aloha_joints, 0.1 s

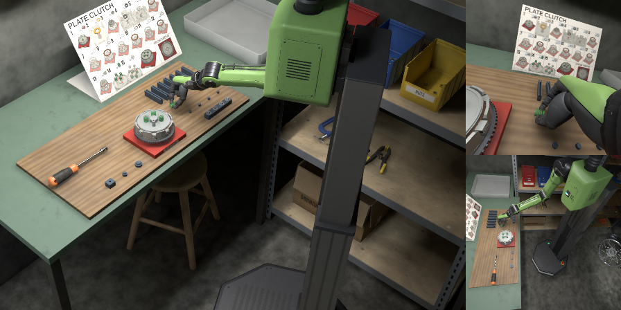R joints -3 21 81 -35 58, 499 -342 902, 30 20 -93, 73 -68 9, 5, tips 16 31 125, 16 58 126, 6 44 68, -10 42 60. Torso joints 928. Base. Camera -66 1321 2317, 15 -71 -69, -97 -24 4
[-0.051, 0.369, 1.407, -0.611, 1.020, 0.05, 0.016, 0.031, 0.125, 0.016, 0.058, 0.126, 0.006, 0.044, 0.068, -0.010, 0.042, 0.060, 0.928, 0.000, 0.000, 0.000]

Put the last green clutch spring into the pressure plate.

[-0.063, 0.371, 1.409, -0.572, 0.930, 0.00, 0.016, 0.037, 0.123, 0.017, 0.052, 0.124, 0.006, 0.044, 0.067, -0.010, 0.041, 0.059, 0.928, 0.000, 0.000, 0.000]
